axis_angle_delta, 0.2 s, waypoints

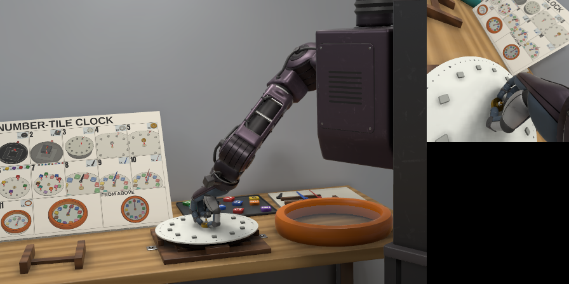R 505 -1 818, 0 0 -100, 100 1 0, 10, tips 15 23 91, 15 55 92, 5 36 62, -9 33 55, -18 33 50. Base. Camera -662 994 1276, 74 -65 -17, -67 -74 -4

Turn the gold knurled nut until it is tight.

position: 0.0 0.0 0.0; gripper: 0.0; thumb: 0.0 0.7 -0.4; index: 0.1 -0.8 -0.4; middle: 0.0 0.0 -0.3; ring: 0.0 0.0 -0.2; little: 0.1 0.0 -0.2
